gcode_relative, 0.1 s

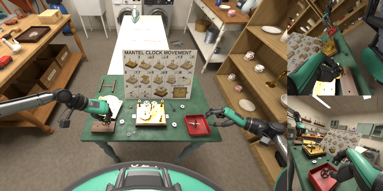R 350 -326 948, 13 64 -75, 75 43 50, 23, tips 15 28 125, 24 66 125, 6 65 125, -10 40 66, -21 39 59. L 344 188 960, 0 1 -100, -18 98 1, 0, tips 15 -40 125, 24 -54 126, 6 -51 125, -10 -41 60, -22 -40 55. Base. Head 0 52. Camera 77 0 1489, 62 0 -78, 0 -100 0

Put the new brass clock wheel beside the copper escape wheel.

T1 G91 G1 X0.0 Y0.0 Z0.0 A0.0 B0.0 C0.0 S23.0
T2 G91 G1 X3.3 Y-11.9 Z6.7 A0.0 B0.0 C-1.0 S0.0
